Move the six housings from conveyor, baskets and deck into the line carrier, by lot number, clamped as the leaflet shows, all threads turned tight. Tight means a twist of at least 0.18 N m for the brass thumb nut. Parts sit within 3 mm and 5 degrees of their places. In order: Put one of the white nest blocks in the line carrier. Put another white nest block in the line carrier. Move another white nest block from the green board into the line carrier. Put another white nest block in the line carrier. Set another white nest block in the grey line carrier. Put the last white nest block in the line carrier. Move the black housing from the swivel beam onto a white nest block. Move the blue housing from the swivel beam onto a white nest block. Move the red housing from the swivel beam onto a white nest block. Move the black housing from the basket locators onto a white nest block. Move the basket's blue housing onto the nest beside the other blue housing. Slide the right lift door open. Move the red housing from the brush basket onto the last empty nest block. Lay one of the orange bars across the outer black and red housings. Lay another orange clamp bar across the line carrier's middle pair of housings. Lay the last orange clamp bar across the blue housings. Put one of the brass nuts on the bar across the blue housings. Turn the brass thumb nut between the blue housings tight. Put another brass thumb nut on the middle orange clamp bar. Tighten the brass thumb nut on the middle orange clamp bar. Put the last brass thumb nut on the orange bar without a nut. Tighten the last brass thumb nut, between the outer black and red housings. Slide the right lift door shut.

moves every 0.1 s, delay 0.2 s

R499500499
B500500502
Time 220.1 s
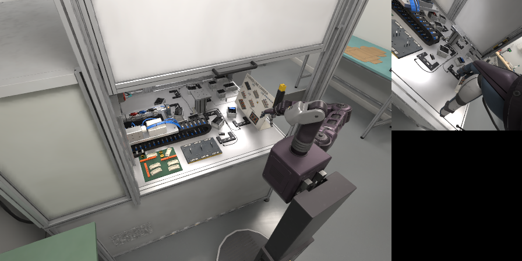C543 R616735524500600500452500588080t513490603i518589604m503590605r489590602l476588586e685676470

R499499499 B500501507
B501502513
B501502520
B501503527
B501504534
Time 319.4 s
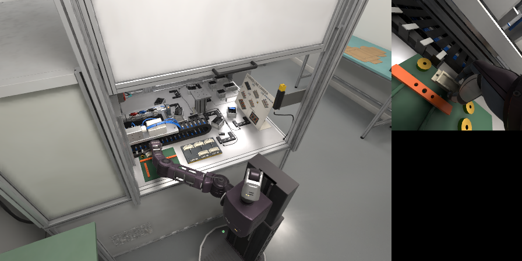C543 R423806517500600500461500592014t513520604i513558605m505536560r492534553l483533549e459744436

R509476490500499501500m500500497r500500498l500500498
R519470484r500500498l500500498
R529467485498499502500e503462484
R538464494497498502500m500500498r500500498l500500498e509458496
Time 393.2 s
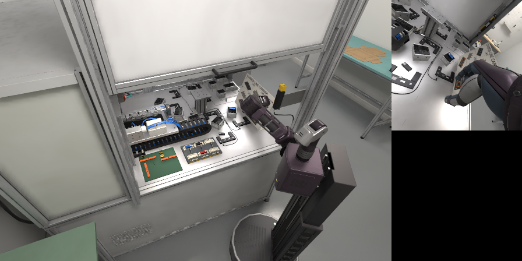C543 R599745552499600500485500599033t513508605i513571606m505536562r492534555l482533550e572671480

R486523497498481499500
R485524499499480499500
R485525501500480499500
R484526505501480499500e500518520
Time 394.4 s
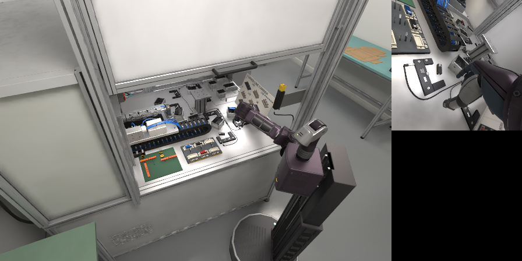C543 R578778561503600504416501555040t513503605i513575606m505537562r492534555l482533550e570698501

R472523508503480501500e504523511
R469522507503480500500e503523508
R469521506504481500500
R470520505504482501500
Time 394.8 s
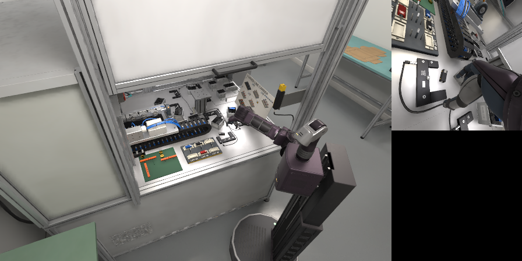C543 R567788565502600508404499529040t513503605i513575606m505537562r492534555l482533550e571708506

R472519505503483501500
R478515504502487501500
R485509502502491501500
R492504500502495501500
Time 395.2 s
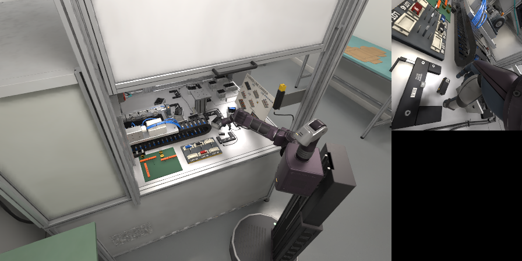C543 R557795568499599511400498508040t513503605i513575606m505537562r492534555l482533550e572716508

R496502500501497501500
hold
hold
R500499499
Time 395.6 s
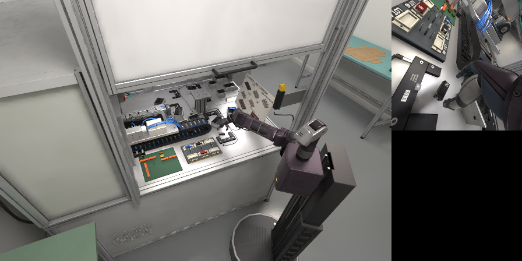C543 R553797569497599513400497501040t513503605i513575606m505537562r492534555l482533550e574720509

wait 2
R501507497
R502515496
R503518497
R502515498501501499500
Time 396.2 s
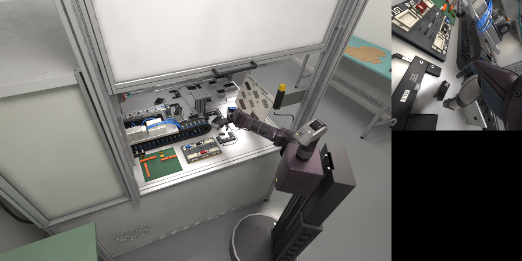C543 R553800568497599513400497501040t513503605i513575606m505537562r492534555l482533550e574723509

R501511498
R500507498500500500500e504504504
hold
R501500499
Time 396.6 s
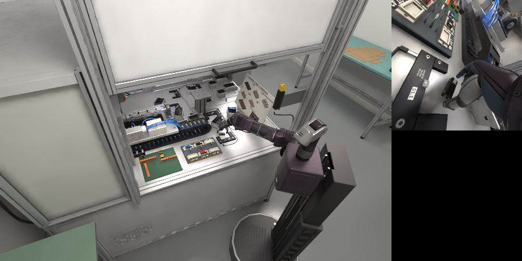C543 R553805568498599513400498502040t513503605i513575606m505537562r492534555l482533550e574726509

hold
hold
hold
hold
hold
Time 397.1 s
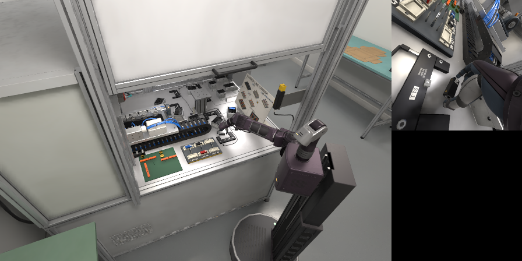C543 R553806568498599513400498502040t513503605i513575606m505537562r492534555l482533550e575726510

R501499500
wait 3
Rt500504500i500496500
hold
Rt500504500i500496500
Rt500504500i500496500
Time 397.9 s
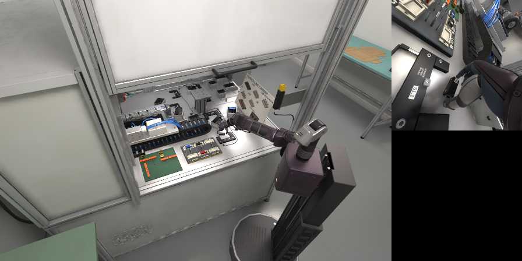C543 R553806568498599513400498502037t513505605i513573606m505537562r492534555l482533550e575726510

Ri500496500
Rt500503500i500496500
Rt500504500i500495500
Rt500499500i500499500
Rt500505500i500495500m500500499
Rt500511499i501489499m500500497r500500498l500500498
Rt501516498i502485498
Rm500500497r500500497
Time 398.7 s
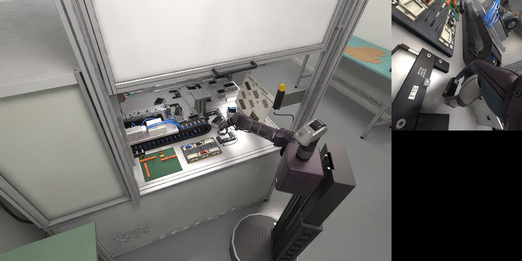C543 R553806568498599513400498502030t513509605i512567606m505537562r492534555l482533550e575726510

R501493499t501517498i502484497m500500497l500500498
R501483498r500500498
R503473497500503500500m500500497r500500498l501500498
R506466495499508500500t501517497r500500498l501501498
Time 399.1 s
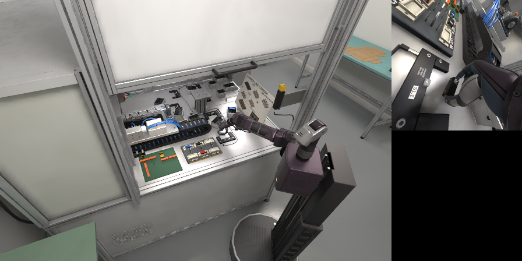C543 R554805568498599513400498502028t513511605i514566606m505537558r492534552l482533547e575724509

R510464494498513500500
R514466493497516500500m500500498r500500498l500500498e493467491
R516468493497518500500e494467489
R516470493496519500500e495470488
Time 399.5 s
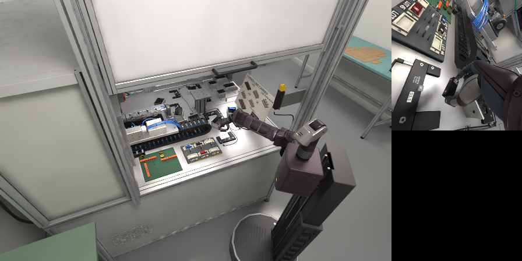C543 R556792567499599511401497514028t513511604i514566606m505537556r492534550l483534545e570712505

R515470493496519500500m500501498r500501498l500501499e496472487
R515470493497519499500e497472487
R517472493497519500500
R519474493498519500500
